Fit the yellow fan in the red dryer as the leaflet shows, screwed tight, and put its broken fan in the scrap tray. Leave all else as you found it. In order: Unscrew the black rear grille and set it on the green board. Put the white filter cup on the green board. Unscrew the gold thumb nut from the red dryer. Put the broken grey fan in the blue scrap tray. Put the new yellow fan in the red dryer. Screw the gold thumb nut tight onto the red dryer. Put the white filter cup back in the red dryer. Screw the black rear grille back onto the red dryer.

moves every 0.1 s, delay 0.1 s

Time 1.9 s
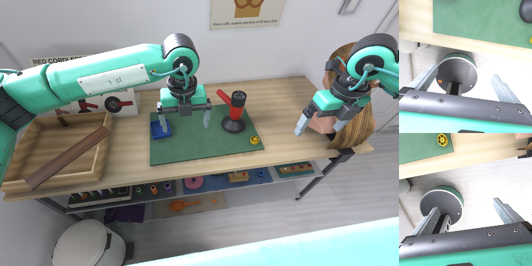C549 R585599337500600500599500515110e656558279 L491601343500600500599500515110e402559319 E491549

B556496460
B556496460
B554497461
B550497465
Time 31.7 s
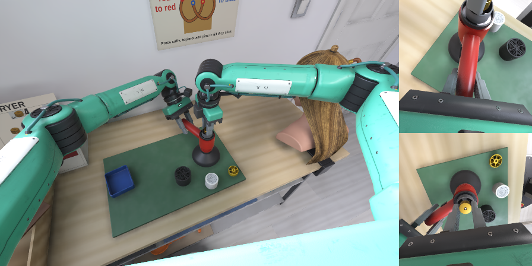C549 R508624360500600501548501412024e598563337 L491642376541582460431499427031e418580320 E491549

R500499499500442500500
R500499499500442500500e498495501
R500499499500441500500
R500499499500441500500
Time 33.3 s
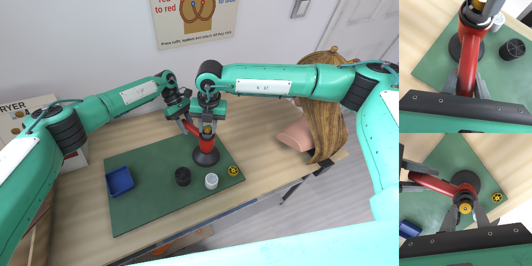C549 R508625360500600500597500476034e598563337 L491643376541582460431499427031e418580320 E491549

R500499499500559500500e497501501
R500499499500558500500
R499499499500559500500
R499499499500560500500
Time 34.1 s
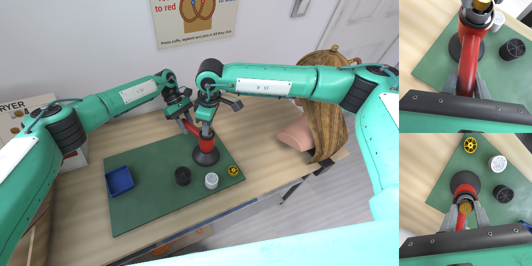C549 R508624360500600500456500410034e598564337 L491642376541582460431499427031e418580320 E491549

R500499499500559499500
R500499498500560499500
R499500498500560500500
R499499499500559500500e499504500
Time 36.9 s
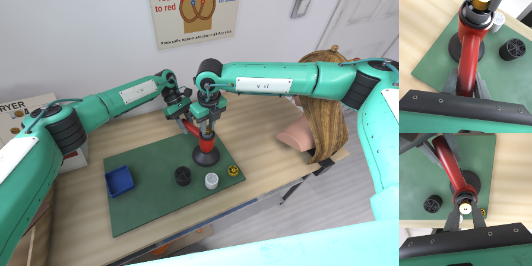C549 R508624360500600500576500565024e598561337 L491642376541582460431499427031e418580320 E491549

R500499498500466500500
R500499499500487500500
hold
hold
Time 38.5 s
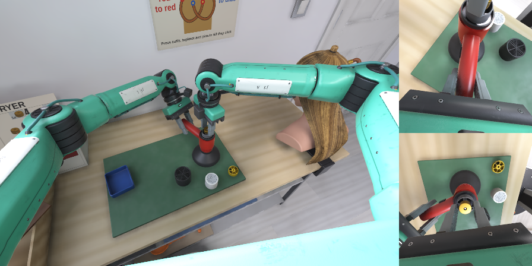C549 R508624360500600500542500409034e598563337 L491643376541582460431499427031e418580320 E491549

R499499499500559500500
R500500499500559500500
R500499499500559500500
R499499499500559499500
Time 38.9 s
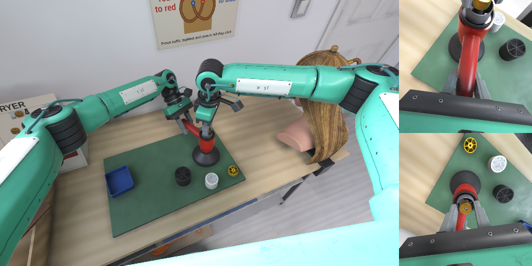C549 R508624360499600500456500410034e598564337 L491643376541582460431499427031e418580320 E491549

R499499499500559499500
R500499498500559499500e500502500
R500499498500559500500
R499499499500560500500
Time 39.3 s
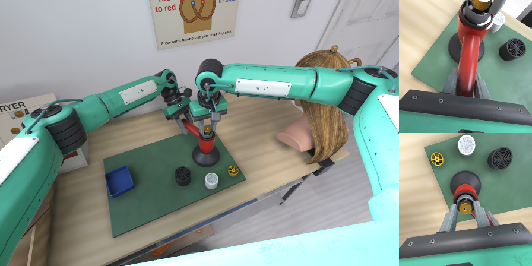C549 R508624360500600500402500478034e598566337 L491643376541582460431499427031e418580320 E491549

R499499499500559499500
R500499499500552499481
R500499499500511500500
R500499499500466500500e499496501
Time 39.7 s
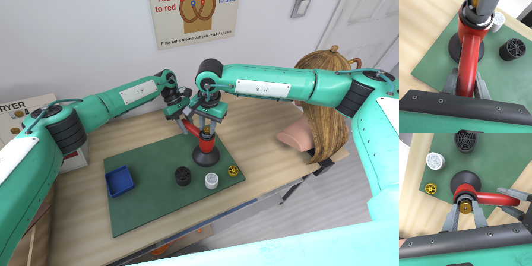C549 R508624360500600500414500551024e598568337 L491643376541582460431499427031e418580320 E491549

R500499499501444500500
R500499499501440500500
R500499499500440500500
R500499499500440500500
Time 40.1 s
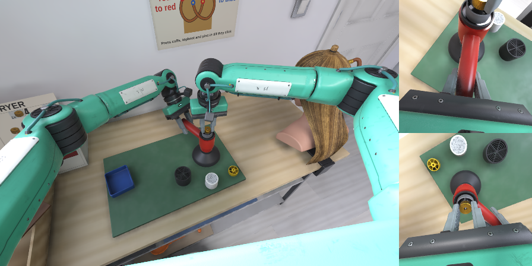C549 R508624360500600500404500473024e598566337 L491642376541582460431499427031e418580320 E491549

R500499499500441500500e498496501
R500499499500441501500
R500499499500441501500
R499499499500440500500
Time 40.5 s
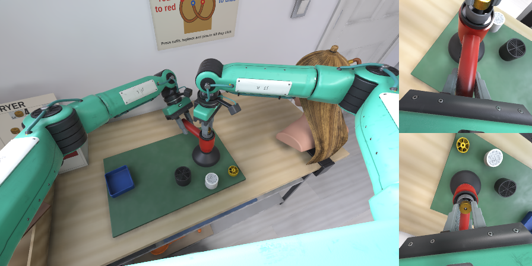C549 R508624360500600501460500408024e598564337 L491643376541582460431499427031e418580320 E491549

R499499499500440500500
R499499499500440500500e499494501
R500499499500441500500
R500499498500441500500
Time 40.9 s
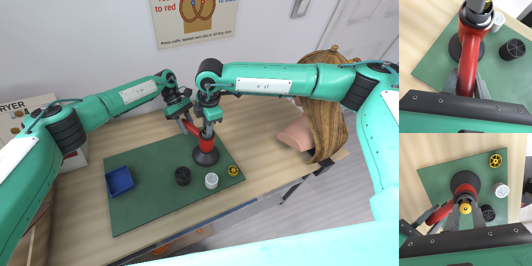C549 R508624360500600500547500411024e598563337 L491642376541582460431499427031e418580320 E491549

R500499498500440500500
R500499498500441500500
R500499498500440500500
R500499498500441500500
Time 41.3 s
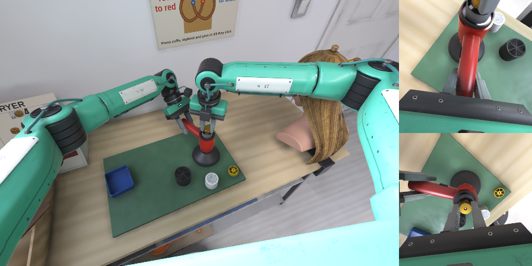C549 R508624360500600500598500481024e598562337 L491642376541582460431499427031e418580320 E491549

R500499498500441500500e497498501
R500499498500441500500
R500499498500441500500
R500499498500448500511
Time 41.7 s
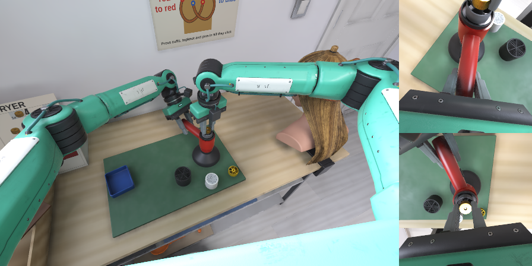C549 R508624360500600501577499564024e598561337 L491643376541582460431499427031e418580320 E491549

R500499498499488500500
R500499499499531500500e497500501
R499499499500551500500
R499499499501554500500
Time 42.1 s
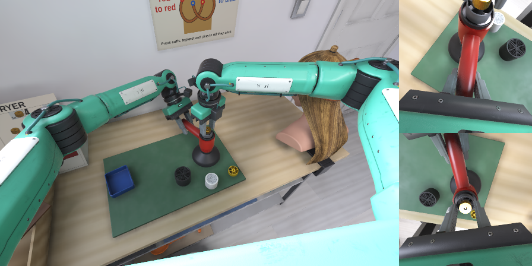C549 R508624360500600500577500563035e598561337 L491643376541582460431499427031e418580320 E491549

R500500499500555500500
R500499499500555500500
R500499499500555500500e497500501
R499499499500554500500
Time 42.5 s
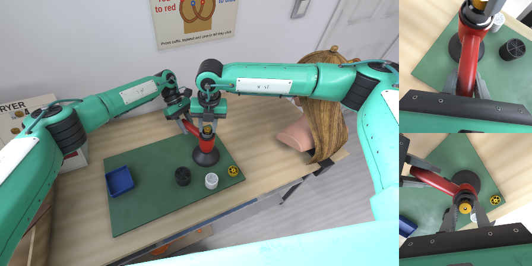C549 R508624360500600501599500486035e598562337 L491643376541582460431499427031e418580320 E491549

R499499499500555500500
R500499499500555500500
R500499499500554500500
R500499499500555500500
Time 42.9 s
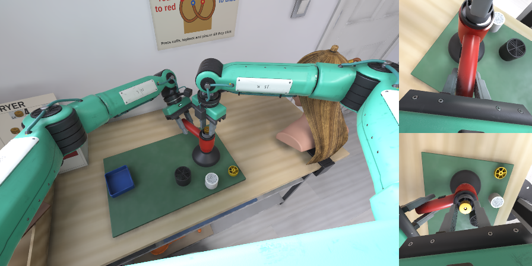C549 R508624360500600500557501418035e598562337 L491642376541582460431499427031e418580320 E491549

R499499499500554500500
R499499499500555500500e497500501
R500499499500555500500
R500499499500555500500
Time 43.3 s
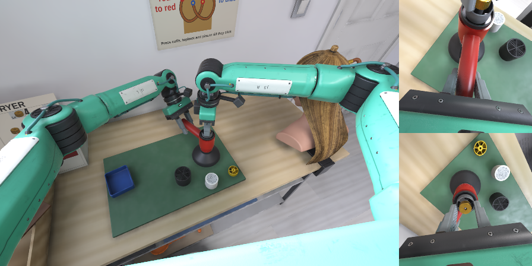C549 R508624360500600500479500402035e598563337 L491643376541582460431499427031e418580320 E491549

R500500499500554500500
R499499499500555499500
R499499499500555499500
R500499498500554500500
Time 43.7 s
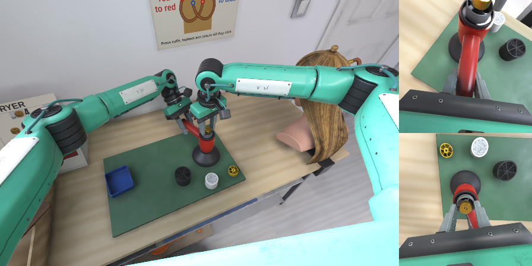C549 R508624360500600500414500449035e598565337 L491643376541582460431499427031e418580320 E491549

R500499498500554500500
R500499499500555500500e497501501
R499499499500555500500
R499499499500551500500
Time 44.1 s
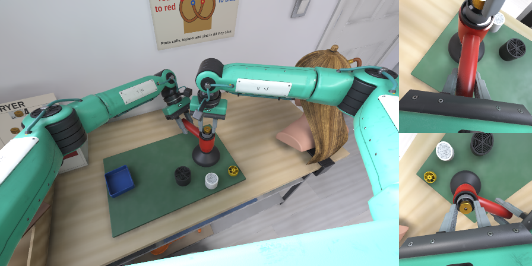C549 R508624360500600500404500528035e598566337 L491642376541582460431499427031e418580320 E491549

R500499499500532499500
R500499499500511499500
R499499499500502500500
hold
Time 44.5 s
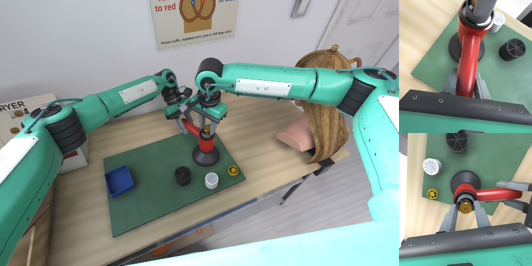C549 R508623360500600500422500563035e598567337 L491642376541582460431499427031e418580320 E491549

hold
R500499499500477500481
R500499499500454500500
R500499499500446500500
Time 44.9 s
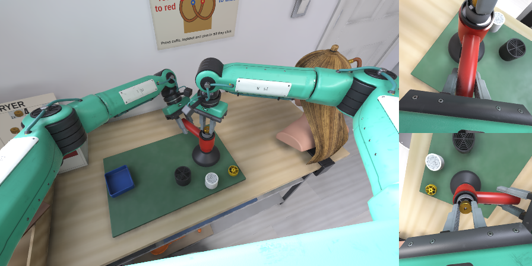C549 R508623360500600500410500543023e598566337 L491642376541582460431499427031e418580320 E491549

R500499499500446500500
R500499499500445500500e498496501
R500499499500445500492
R500499499500446501500
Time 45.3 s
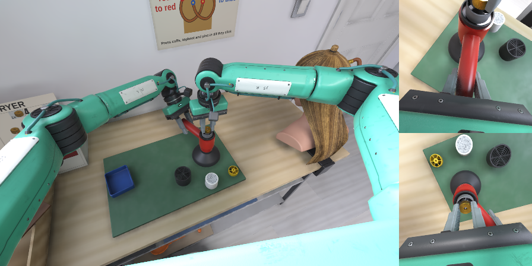C549 R508624360500600500407500463023e598565337 L491642376541582460431499427031e418580320 E491549

R500499499500446501500
R500499498500445501500
R500499498500445500500e498496501
R500499499500445500500
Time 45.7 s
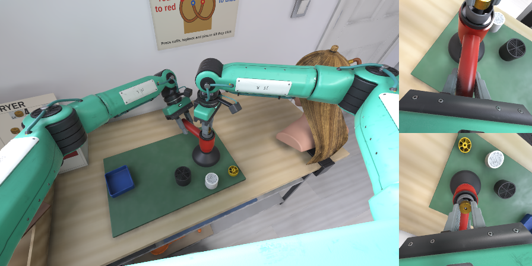C549 R508624360500600500463500407022e598565337 L491642376541582460431499427031e418580320 E491549

R500499499500445500500
R500499499500445500500
R500499499500445501500
R500499499500445501500e498495501
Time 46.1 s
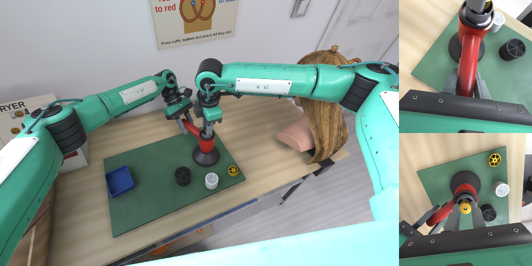C549 R508624360500600500544500410022e598563337 L491643376541582460431499427031e418580320 E491549

R500499499500446500500
R500499499500445500500
R500499499500445500500
R500499499500446500500
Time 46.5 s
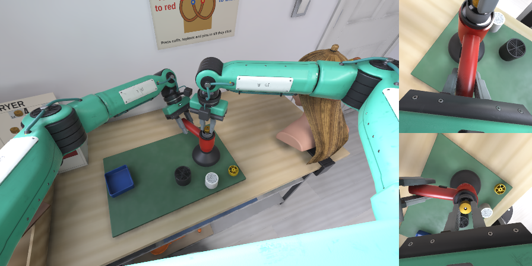C549 R508623360500600500596500470022e598561337 L491642376541582460431499427031e418580320 E491549

R500499499500445500500
R500499499500445500500
R500499499500445500500e498496501
R500499499500446500500
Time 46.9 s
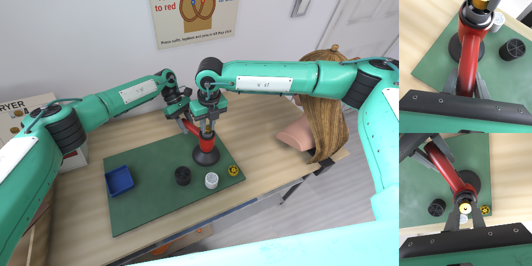C549 R508623360500600500586500550022e598561337 L491642376541582460431499427031e418580320 E491549

R499499499500449500500
R499498498500468500500
R499496498
R500496499500498500500
